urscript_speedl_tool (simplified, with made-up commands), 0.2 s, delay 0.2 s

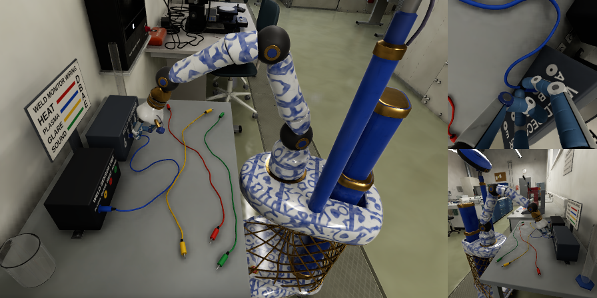R -263 590 741, -46 89 -2, -89 -46 -4, 19, tips 0 28 102, 12 1 144, -12 2 144. Base. Camera 650, 5 65 76, 100 -7 0

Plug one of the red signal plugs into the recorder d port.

speedl(in_tool([0.000, 0.000, 0.000, 0.00, 0.00, 0.00]), a=5)
rq_move(193)
set_thumb([0.000, 0.000, 0.000])
set_index([0.008, 0.021, 0.019])
set_middle([-0.009, 0.021, 0.019])
set_base([0.000, 0.000, 0.00])
